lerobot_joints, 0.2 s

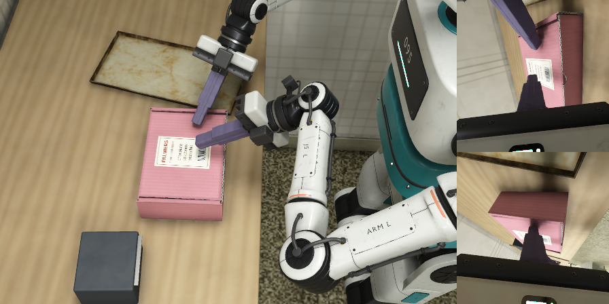R joints 29 48 -39 114 66 -54 -29, 500 -110 88, 42 62 -66, -89 40 -20, 0. L joints 57 11 -88 114 0 -100 -5, 489 -29 117, 84 -6 -54, -54 4 -84, 0. Torso joints 387. Base. Camera 443 661 1094, -1 -56 -83, -100 1 0
{"right_j1.pos": 28.8, "right_j2.pos": 48.3, "right_j3.pos": -39.0, "right_j4.pos": 113.7, "right_j5.pos": 66.4, "right_j6.pos": -54.0, "right_j7.pos": -28.9, "right_grip.pos": 0, "left_j1.pos": 56.6, "left_j2.pos": 11.5, "left_j3.pos": -87.9, "left_j4.pos": 114.4, "left_j5.pos": 0.1, "left_j6.pos": -99.5, "left_j7.pos": -4.5, "left_grip.pos": 0, "t1.pos": 387.1, "forward.pos": 0.0, "left.pos": 0.0, "turn_left.pos": 0.0}

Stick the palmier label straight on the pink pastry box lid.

{"right_j1.pos": 28.7, "right_j2.pos": 48.0, "right_j3.pos": -39.4, "right_j4.pos": 113.2, "right_j5.pos": 66.1, "right_j6.pos": -54.2, "right_j7.pos": -29.1, "right_grip.pos": 0, "left_j1.pos": 58.8, "left_j2.pos": 14.5, "left_j3.pos": -85.0, "left_j4.pos": 108.9, "left_j5.pos": 6.2, "left_j6.pos": -88.3, "left_j7.pos": -9.0, "left_grip.pos": 0, "t1.pos": 388.1, "forward.pos": -0.2, "left.pos": 0.0, "turn_left.pos": 0.0}
